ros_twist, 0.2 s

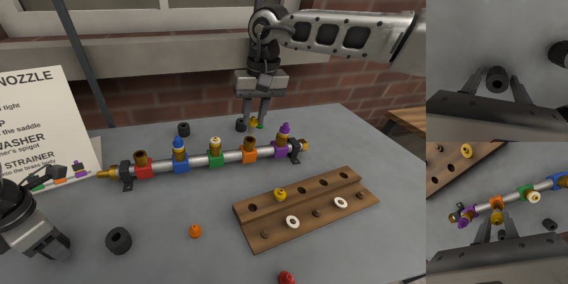R 521 -142 976, 0 0 -100, 0 100 0, 27. L 302 304 840, 0 0 -100, -59 -81 0, 60. Base. Camera 125 -7 1246, 76 -6 -65, -8 -100 0

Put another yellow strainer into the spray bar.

right_twist: {linear: {x: 0.000, y: -0.004, z: -0.065}, angular: {x: 0.00, y: 0.00, z: 0.00}}
right_gripper: {position: 0.023}
left_twist: {linear: {x: 0.000, y: 0.000, z: 0.000}, angular: {x: 0.00, y: 0.00, z: 0.00}}
left_gripper: {position: 0.060}
cmd_vel: {linear: {x: 0.000, y: 0.000}, angular: {z: 0.00}}
